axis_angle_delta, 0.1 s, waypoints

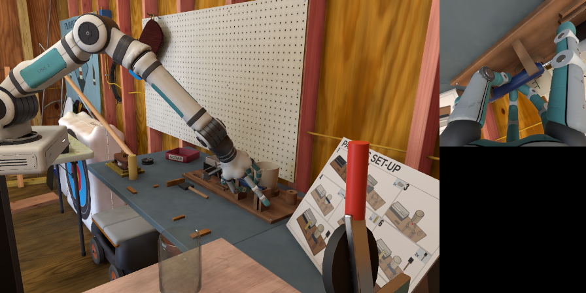R 776 -134 76, 57 28 -77, 69 33 64, 19, tips 0 -17 144, 102 -33 139, 10 15 144, -9 15 144, -104 -34 137. Base. Camera 462 -1102 480, 20 94 -26, 98 -21 2

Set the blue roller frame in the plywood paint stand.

position: 0.0 0.1 0.0; rotation: -0.47 0.88 0.08 0.8; gripper: 0.5; thumb: 0.0 2.0 -1.4; index: -0.2 0.1 0.2; middle: -0.9 -1.5 -1.1; ring: 1.0 -1.6 -1.1; little: 0.5 0.2 0.3
base: 0.0 0.0 0.0
